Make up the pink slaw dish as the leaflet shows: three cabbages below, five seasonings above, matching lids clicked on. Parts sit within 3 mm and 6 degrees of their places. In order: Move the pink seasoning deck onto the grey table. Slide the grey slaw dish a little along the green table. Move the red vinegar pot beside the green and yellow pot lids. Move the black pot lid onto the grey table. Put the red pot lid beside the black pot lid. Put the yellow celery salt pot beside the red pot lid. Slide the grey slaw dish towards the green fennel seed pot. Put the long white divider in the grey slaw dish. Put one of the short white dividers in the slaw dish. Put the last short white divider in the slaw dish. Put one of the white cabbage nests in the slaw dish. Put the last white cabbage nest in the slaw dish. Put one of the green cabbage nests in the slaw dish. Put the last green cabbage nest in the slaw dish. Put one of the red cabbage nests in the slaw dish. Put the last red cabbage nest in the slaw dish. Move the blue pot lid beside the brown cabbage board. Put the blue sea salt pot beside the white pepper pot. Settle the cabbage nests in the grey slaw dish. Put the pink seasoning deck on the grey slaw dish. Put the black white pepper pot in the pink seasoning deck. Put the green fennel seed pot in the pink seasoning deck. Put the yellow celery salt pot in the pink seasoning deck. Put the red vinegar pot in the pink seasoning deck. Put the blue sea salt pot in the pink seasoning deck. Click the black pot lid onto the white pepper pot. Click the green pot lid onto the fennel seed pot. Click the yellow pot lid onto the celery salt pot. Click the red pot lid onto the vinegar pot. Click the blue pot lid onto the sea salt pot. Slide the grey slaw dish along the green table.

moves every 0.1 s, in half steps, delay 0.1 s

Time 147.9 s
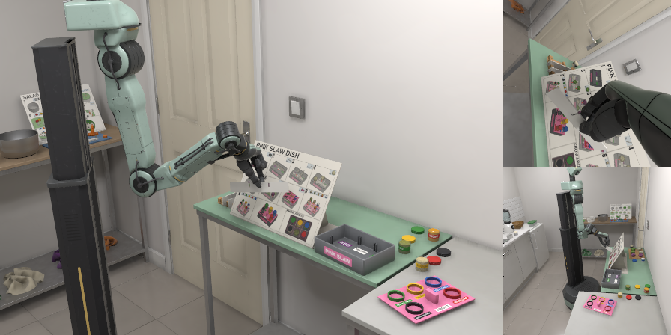C519 R503676709540591501513493599000t520548648i531564649m508565650r486551567e407666700

R582512428499520497500
R584514428497520497500
R586514429497520497500
R585514431499518497500
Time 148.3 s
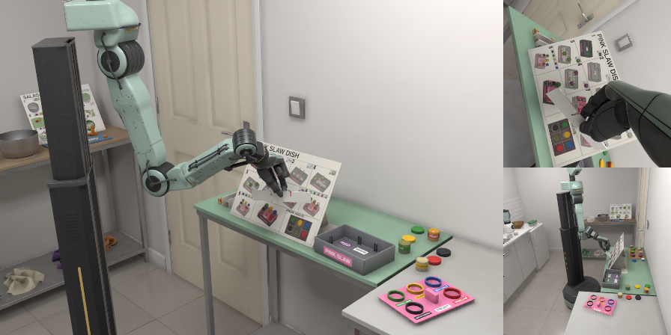C519 R521679693541591495527493596000t520548648i531564649m508565650r486551567e420664694

R585514431499518497500
R585516431497520497500
R585516431497520497500
R586516435499520497500
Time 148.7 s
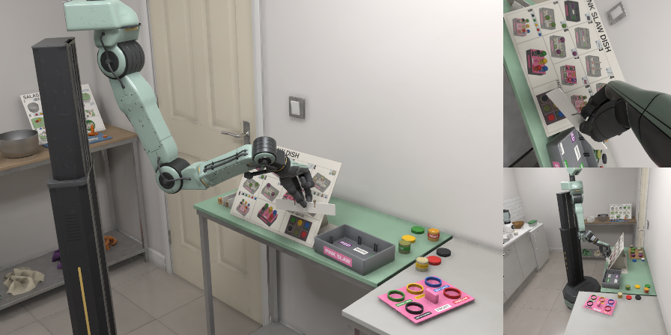C519 R539682677540591489540493591000t520548648i531564649m508565650r486551567e433659687

R588518436499520497500
R590524441497524497500
R589528451497528497500
R584534472497532497500
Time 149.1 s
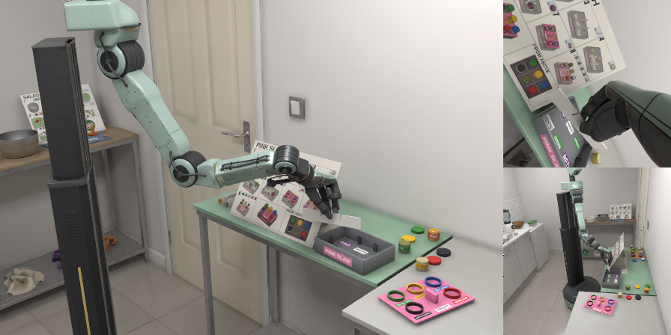C519 R559687663538591482555493583000t520548648i531564649m508565650r486551567e446651681

R575540495497534497500
R553536511499530497500
R534528519499524497500
R517516514497514497500
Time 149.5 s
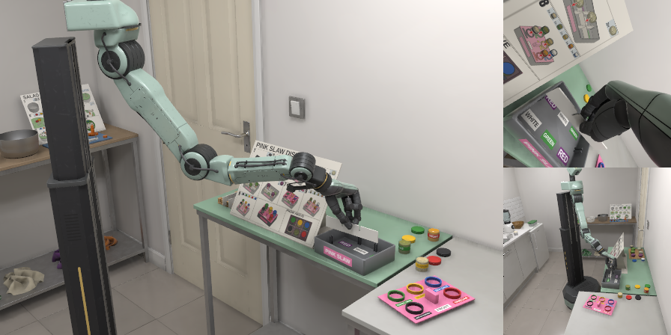C519 R573695662533591474573494568000t520548648i531564649m508565650r486551567e454646682

hold
hold
hold
R502500501
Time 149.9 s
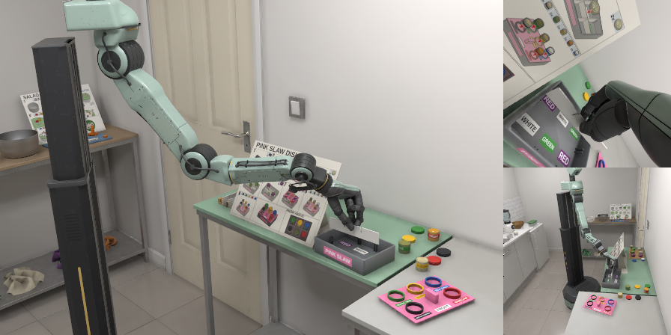C519 R574696663533590471575494566000t520548648i531564649m508565650r486551567e454646684

hold
hold
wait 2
R501500496500502500500
R503502490501502498500
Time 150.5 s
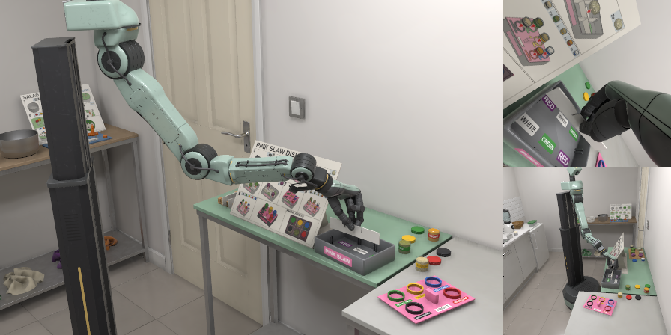C519 R574696663533590471575494566000t520548648i531564649m508565650r486551567e454646684

R503502490501502498500
R500506494
R499508497
R500510500
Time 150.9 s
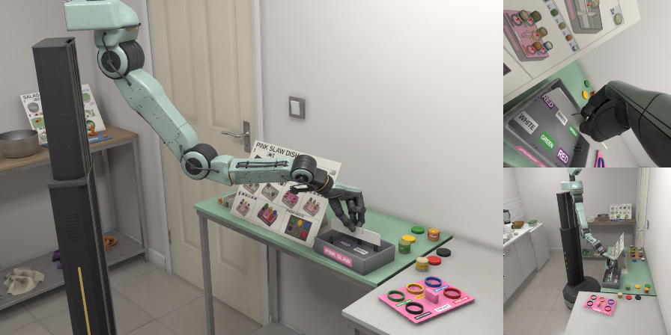C519 R575697661533590471576493564000t520548648i531564649m508565650r486551567e454646683

R500512500
R500512500i497487495m499489494
R497508501
R497506503
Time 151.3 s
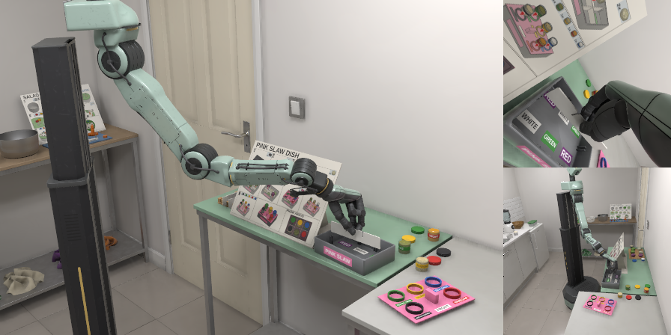C519 R575700661533590471576493564000t520548648i531564649m508565649r486551567e455646683

R497506503
R499508502502500501500
R500508500504500501500
R501510498505500504500
